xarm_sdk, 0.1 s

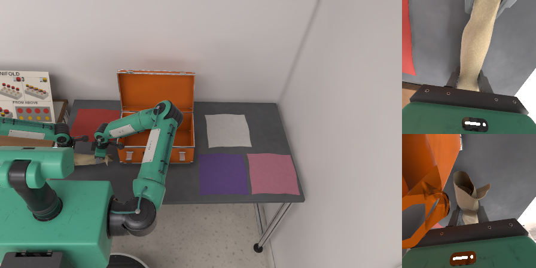R 544 36 58, -2 31 -95, -99 -11 -2, 31. L 532 158 55, -1 0 -100, -100 -10 1, 41. Base. Camera -331 -364 1329, 64 -8 -77, -3 -100 8
right.set_servo_cartesian([543.5, 35.7, 58.2, -179.1, 18.1, -83.6])
right.set_gripper_position(242)
left.set_servo_cartesian([531.8, 157.7, 54.6, 179.3, -0.1, -84.5])
left.set_gripper_position(313)
base.move(0.0, 0.0, 0.0)

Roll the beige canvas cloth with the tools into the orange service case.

right.set_servo_cartesian([543.3, 35.6, 58.6, -179.2, 18.1, -83.8])
right.set_gripper_position(204)
left.set_servo_cartesian([531.8, 157.8, 55.3, 179.6, -0.1, -84.4])
left.set_gripper_position(264)
